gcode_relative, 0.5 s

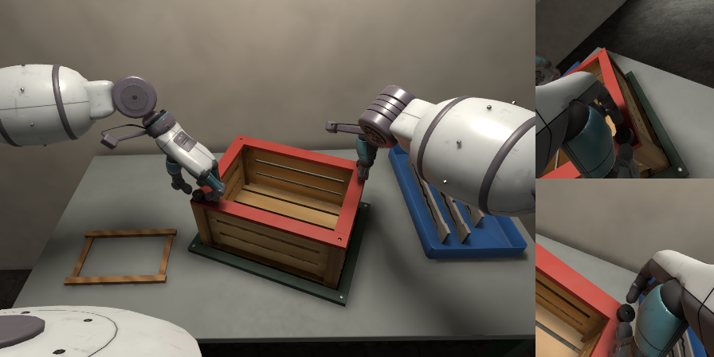R 837 -157 189, -1 -1 -100, 100 8 -1, 19, tips 24 31 133, 25 86 135, 9 54 92. L 620 177 189, -1 0 -100, 1 100 0, 20, tips 24 -30 133, 25 -87 135, 9 -54 93. Base. Camera 191 -175 764, 65 27 -71, 36 -93 -3

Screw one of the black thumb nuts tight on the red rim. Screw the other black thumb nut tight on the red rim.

T1 G91 G1 X1.5 Y1.3 Z0.3 A-0.1 B-0.2 C35.0 S19.4
T2 G91 G1 X-0.8 Y2.6 Z0.7 A0.1 B0.3 C34.9 S19.6
